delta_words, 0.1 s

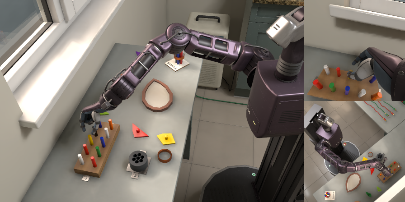R -257 772 658, -22 86 -46, -90 0 43, 13, tips 13 21 105, 13 57 106, 5 36 63, -8 34 56, -18 32 50. Base. Camera 874, -4 70 71, 100 5 0

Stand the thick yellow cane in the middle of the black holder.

R left 1 down 10 tipaway 0 open 1t500500500i500500500m500500499r500500499l500500501 B500500500
